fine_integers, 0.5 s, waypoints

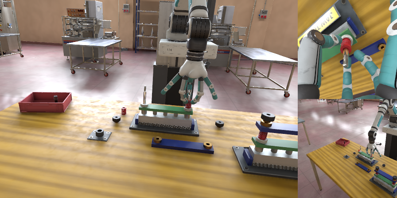R 608 29 134, 0 0 -100, 100 -5 0, 34, tips 0 -30 146, 99 -32 140, 12 18 146, -14 19 146, -102 -33 138. Camera 1343 -81 411, -93 -6 -37, -8 100 4
60755,2883,13399,22791,21588,-55,3431,0,-2963,14597,9895,-3220,13990,1230,1829,14616,-1402,1922,14591,-10233,-3298,13829

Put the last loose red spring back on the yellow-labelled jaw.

59056,-1947,20742,22791,21585,-49,3662,0,-2627,14674,11123,-3660,13038,1468,2109,14657,-1591,2165,14638,-11223,-3662,12956
